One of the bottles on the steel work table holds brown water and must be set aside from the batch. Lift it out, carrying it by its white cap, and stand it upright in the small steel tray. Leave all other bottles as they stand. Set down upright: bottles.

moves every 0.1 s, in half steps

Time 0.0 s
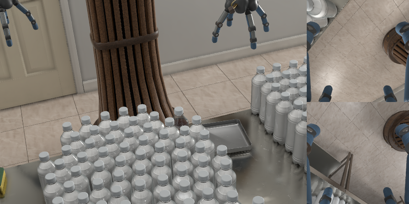C534 R339704709500600500596500528195t500390679i609500679m500609679r391500679e440639726 L570720697500600500404500472195t500610679i610500679m500390679r390500679e604663796

R498500501 L498498501
Li503500499r497500499
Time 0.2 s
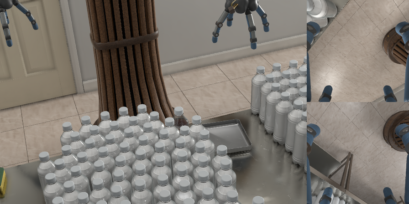C534 R339704709500600500596500528195t500390679i609500679m500609679r391500679e440639726 L570720697500600500404500472195t500610679i610500679m500390679r390500679e604663796

L497498503i513500495r487500495
Li523500489r477500489
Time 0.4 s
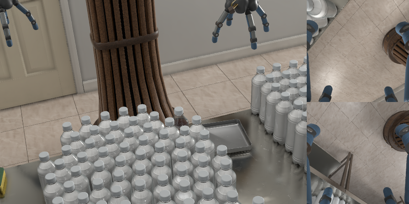C534 R339704708500600500596500528195t500390679i609500679m500609679r391500679e440639726 L570720697500600500404500472195t500610679i617500676m500390679r383500676e604663796

Li529500483r471500483
Li523500484r477500484
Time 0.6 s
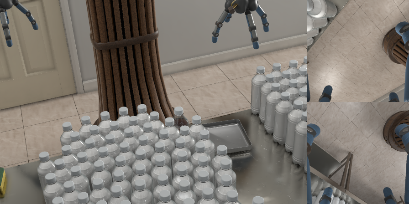C534 R339704708500600500596500528195t500390679i609500679m500609679r391500679e440639726 L570720698500600500404500472195t500610679i635500666m500390679r365500666e604663796

Li514500489r486500489
Li507500494r493500494
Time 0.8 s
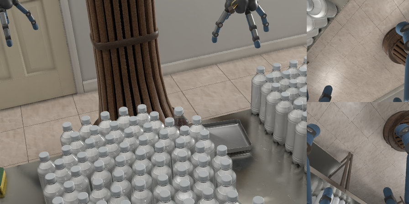C534 R339704708500600500596500528195t500390679i609500679m500609679r391500679e440639726 L570720698500600500404500472195t500610679i643500660m500390679r357500660e604663796

Li504500497
Lt500499500
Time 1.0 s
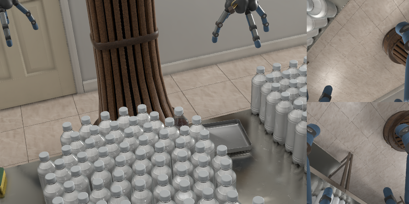C534 R339704708500600500596500528195t500390679i609500679m500609679r391500679e440639726 L570720697500600500404500472195t500610679i646500657m500390679r355500658e604663796

L493498495497500500500t500494500m500506500r499500499
L484496482494502500500t500489500m500512500
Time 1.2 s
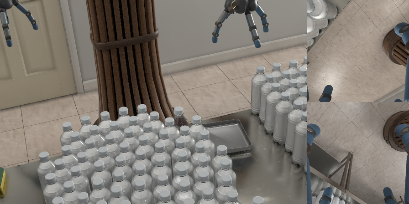C534 R339704709500600500596500528195t500390679i609500679m500609679r391500679e440639726 L569720696500600499404500472192t500606679i646500657m500394679r354500658e603663796

L470494465490504498500t500489500m500512500
L459494451487506498500t500491500m500511500
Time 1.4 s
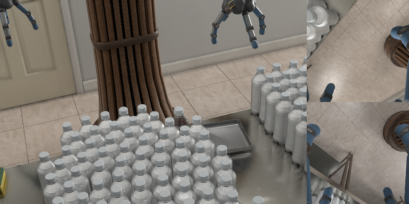C534 R339704709500600500596500528195t500390679i609500679m500609679r391500679e440639726 L565720692500600495403499474176t500598679i646500657m500402679r354500657e602664793

L450492440485506498500t500494500m500511500e468500454
L441492430482508497500t500495500m500511500e462496451
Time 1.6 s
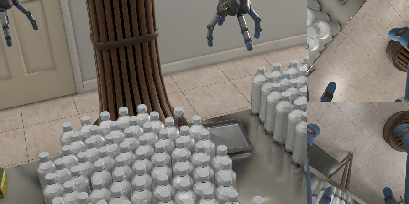C534 R339704708500600500596500528195t500390679i609500679m500609679r391500679e440639726 L560719684501599490403499476165t500594679i646500657m500409679r354500657e599664789

L436492424479508497500t500495500m500511500
L436494424479508497500t500493500m500511500
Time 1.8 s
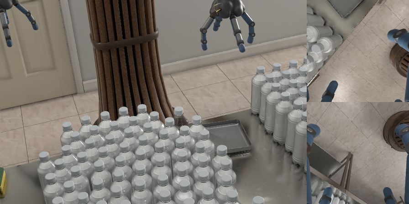C534 R339705708500600500596500528195t500390679i609500679m500609679r391500679e440639726 L553719675502598483402498479156t500591679i646500657m500415679r354500657e595663784

L436492424479508497500t500492500m500511500
L436494424478508496500t500492500m500511500e456504456
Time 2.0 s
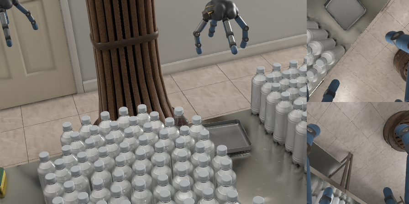C534 R339704708500600500596500528195t500390679i609500679m500609679r391500679e440639726 L548718668502597477402498482147t500587679i646500657m500420679r354500657e590664779

L436496424476508497500t500492500m500511500e453504453
L434496425477508499500t500492500m500512500e452510454
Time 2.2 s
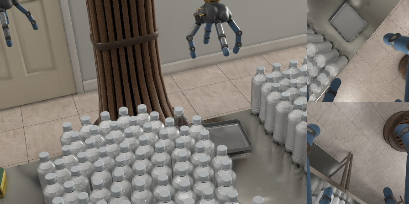C534 R338704708500600500596500528195t500390679i609500679m500609679r391500679e440639726 L539718657502595468401497486133t500581679i646500657m500428679r354500657e585664774

L434498425477508499500t500492500m500512500e449514454
L433498426476508497500t500492500m500512500e448512456
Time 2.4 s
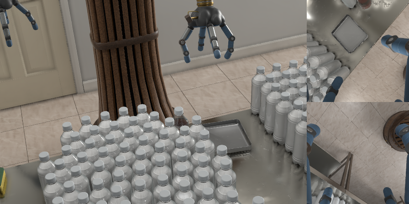C534 R338705708500600500596500528195t500390679i609500679m500609679r391500679e440639726 L532718648502592461401497489121t500576679i646500657m500435679r354500657e580665770

R500498503 L434500425478508496500t500492500m500512500e443514457
L435502426478508496500t500490500m500512500e442518458
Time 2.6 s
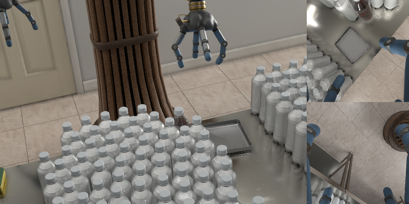C534 R338705709500600500596500528195t500390679i609500679m500609679r391500679e440639726 L524718640502589454400498492109t500571679i646500657m500442679r354500657e574666765

L437506425477510499500t500489500m500513500e443520462
L438508424477510499500t500488500m500513500e440520462
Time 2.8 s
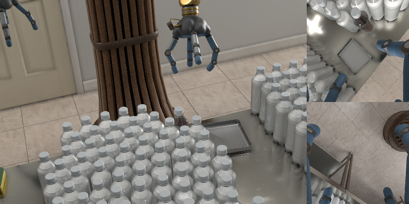C534 R338705708500600500596500528195t500390679i609500679m500609679r391500679e440639726 L517719631500585448400498496094t500564679i646500657m500450679r354500657e568667761

Re502504499 L444512424476508497500t500488500m500513500e436526463
L448516426476506497500t500487500m500513500e436526463
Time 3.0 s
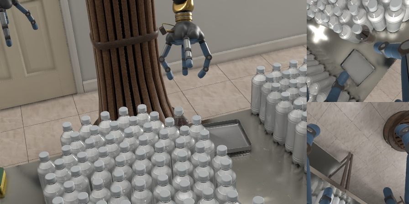C534 R338705709500600500596500528195t500390679i609500679m500609679r391500679e440638726 L511720622500581441400499499079t500556679i646500657m500457679r354500657e562669757

L456526432482506497500t500487500m500506500
L466522440485506498500t500487500m500506500
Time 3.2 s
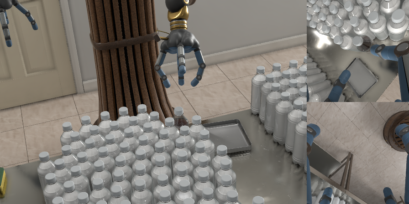C534 R338704708500600500596500528195t500390679i609500679m500609679r391500679e440639726 L506723614499578437400500502066t500548679i646500657m500462679r354500657e555672754

L476522452489504499500t500487500m500504500
L485520462t500494499m500502499
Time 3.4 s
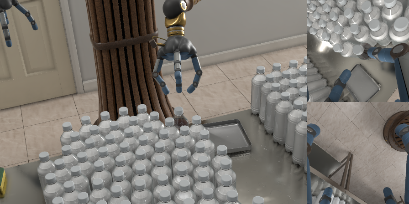C534 R338705708500600500596500528195t500390679i609500679m500609679r391500679e440639726 L504725609498576435400500503055t500540679i646500657m500465679r354500657e549674752

L492518473t500492496i498500502m500514494r503500503
L495514483497500500500t500497500i499500500m500501500r500500501
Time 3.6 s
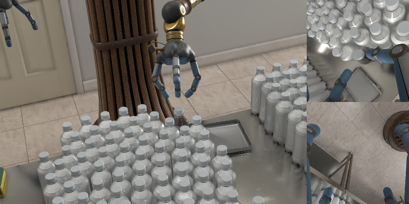C534 R338705708500600500596500528195t500390679i609500679m500609679r391500679e440639726 L502727606498576435400500503046t500536677i645500658m500470677r355500658e544676750

L501506492t500495499m500507498r501500501
Lt500487495i497500502m500517492r504500504
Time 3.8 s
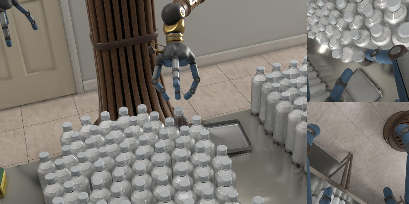C534 R338705708500600500596500528195t500390679i609500679m500609679r391500679e440639726 L502728604498575434400500503043t500534678i641500662m500471677r356500659e542676749

Lt500500501i504500497m500496502r500500499
Lt500502502i505500496m500492503r497500497
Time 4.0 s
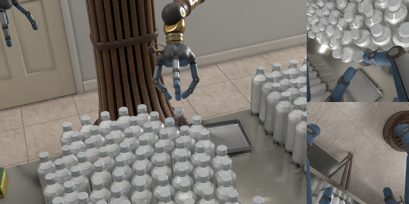C534 R338705708500600500596500528195t500390679i609500679m500609679r391500679e440639726 L502728605498575434400500503034t500530676i640500663m500476675r358500661e542676749

Li509500492
Li505500496
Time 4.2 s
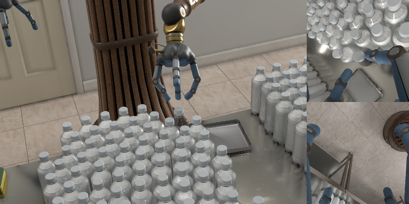C534 R338705708500600500596500528195t500390679i609500679m500609679r391500679e440639726 L502728605498575434400500503046t500533679i645500658m500468678r354500658e542676749

hold
L501496507
